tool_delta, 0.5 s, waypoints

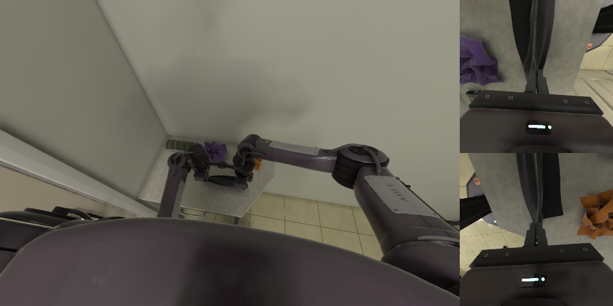R 51 704 274, -2 100 0, 21 0 98, 2. L -117 706 310, 2 100 0, -21 1 -98, 2. Base. Head 9 57. Camera 1597, 0 84 54, 100 0 0

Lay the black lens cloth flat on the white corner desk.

R498471544499500498498 L501531543500500498499
